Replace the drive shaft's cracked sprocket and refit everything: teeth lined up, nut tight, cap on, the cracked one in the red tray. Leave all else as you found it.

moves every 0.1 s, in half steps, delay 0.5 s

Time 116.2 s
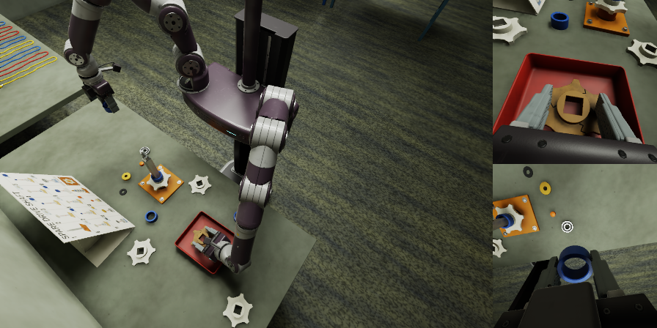C559 R373673419500600500420500560047e420566433 L463742311435557549560500580065e513654321

L524496454502464501500
L526502455500464500500
L523500456500464500500
L523500456500464500500
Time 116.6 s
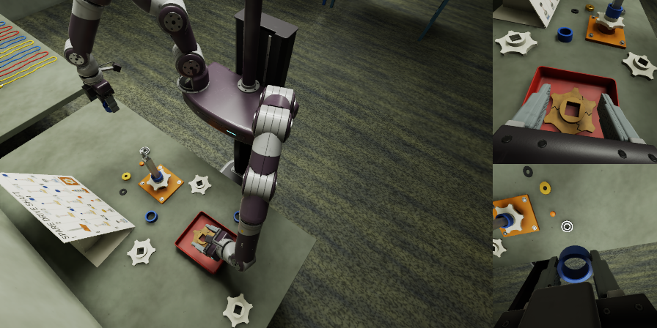C559 R373673420500600500420500560047e420566433 L465730308431557544554501584071e515641321

L526502455500462500500
L526502455500462500500
L526502455500464500500
L525504457498464499500
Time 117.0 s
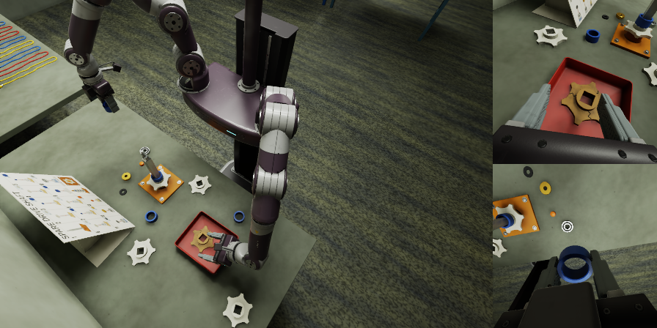C559 R374673419500600500420500560047e420566433 L470729299422557527533500594071e521638321

L526502455498462499500
L528502456500462500500
L528502456500464500500
L529502454498464499500
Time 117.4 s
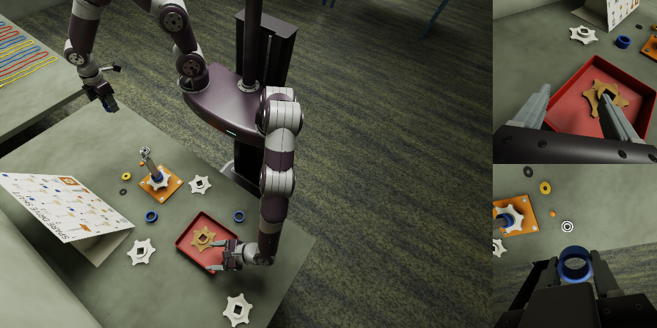C559 R374673420500600500420500560047e420566433 L475730288418557503503499600071e526637321

L529500454498462499500
L529500457500462500500
L529502457500464500500
L530502455500464500500
